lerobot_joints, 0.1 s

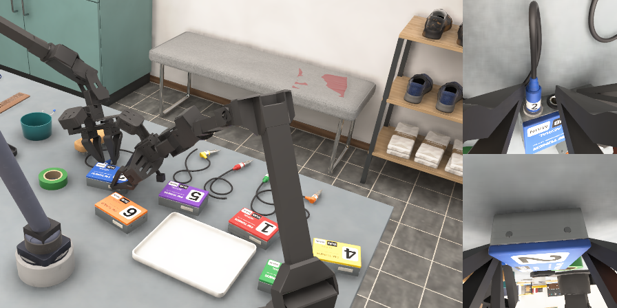R joints 55 34 93 62 37 -93, 286 48 23, -17 69 -70, -98 -22 2, 66. L joints 42 22 105 36 50 -152, 322 110 21, -20 -42 -88, 19 -90 39, 27. Camera -539 -584 748, 77 34 -53, 45 -89 9
{"right_j1.pos": 55.4, "right_j2.pos": 33.8, "right_j3.pos": 92.7, "right_j4.pos": 62.1, "right_j5.pos": 37.0, "right_j6.pos": -93.5, "right_grip.pos": 100, "left_j1.pos": 42.2, "left_j2.pos": 22.2, "left_j3.pos": 105.0, "left_j4.pos": 35.7, "left_j5.pos": 49.8, "left_j6.pos": -151.8, "left_grip.pos": 41}

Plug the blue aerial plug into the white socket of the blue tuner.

{"right_j1.pos": 55.4, "right_j2.pos": 33.8, "right_j3.pos": 92.9, "right_j4.pos": 62.2, "right_j5.pos": 37.1, "right_j6.pos": -93.5, "right_grip.pos": 100, "left_j1.pos": 42.2, "left_j2.pos": 22.2, "left_j3.pos": 105.0, "left_j4.pos": 35.4, "left_j5.pos": 50.1, "left_j6.pos": -151.6, "left_grip.pos": 41}
